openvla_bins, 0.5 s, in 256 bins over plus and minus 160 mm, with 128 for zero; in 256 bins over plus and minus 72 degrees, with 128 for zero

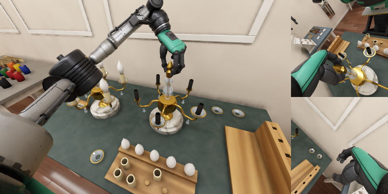R 489 -123 185, 7 76 65, 19 -64 74, 41, tips 15 19 124, 23 75 125, 6 75 125, -10 40 66, -22 39 60. L 95 -102 452, 6 77 64, -66 -45 60, 20, tips 15 -29 124, 24 -64 126, 7 -64 125, -10 -42 56, -22 -41 51. Base. Head 23 32. Camera 520, -6 -76 -64

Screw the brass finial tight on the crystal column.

128 128 128 128 128 128 110 128 128 128 128 128 128 128 128 128 128 128 128 128 128 128 128 127 128 125 97 103 66 128 140 131 129 119 130 128 122 130 128 129 129 128 128 128 128 128 128 128 128
